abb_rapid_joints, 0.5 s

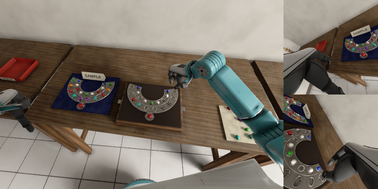R joints 25 35 -20 111 33 -77 15, 500 -248 117, 2 0 -100, 97 26 2, 11, tips 15 28 125, 15 65 125, 7 44 74. L joints 53 70 -57 138 39 -90 81, 412 302 199, 2 1 -100, -94 -34 -2, 96, tips 15 12 123, 21 -106 124, 4 -106 125. Torso joints 365. Base. Head -12 53. Camera 122 -16 593, 59 -13 -80, -21 -98 0
T_ROB_R: MoveAbsJ [24.9,35.3,-20.1,110.9,32.9,-76.7,14.7], vmax, fine, tool0;
T_ROB_R: g_MoveTo 10.8;
T_ROB_R: Set_thumb [15.2,28.5,124.7];
T_ROB_R: Set_index [15.1,64.6,125.1];
T_ROB_R: Set_middle [6.7,44.0,74.2];
T_ROB_L: MoveAbsJ [53.4,69.7,-56.9,137.7,38.5,-90.1,81.2], vmax, fine, tool0;
T_ROB_L: g_MoveTo 96.0;
T_ROB_L: Set_thumb [15.2,12.0,123.1];
T_ROB_L: Set_index [21.2,-105.7,124.2];
T_ROB_L: Set_middle [4.1,-106.2,125.3];
Set_torso [365.5];
Set_base [0.0,0.0,0.0];
Set_head [-12.1,53.0];

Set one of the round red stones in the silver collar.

T_ROB_R: MoveAbsJ [5.3,50.0,-1.1,118.0,43.1,-70.6,15.4], vmax, fine, tool0;
T_ROB_R: g_MoveTo 11.3;
T_ROB_R: Set_thumb [15.5,28.5,124.7];
T_ROB_R: Set_index [15.0,64.9,125.1];
T_ROB_R: Set_middle [6.6,44.0,73.7];
T_ROB_L: MoveAbsJ [53.4,69.7,-56.9,137.7,38.5,-90.2,81.1], vmax, fine, tool0;
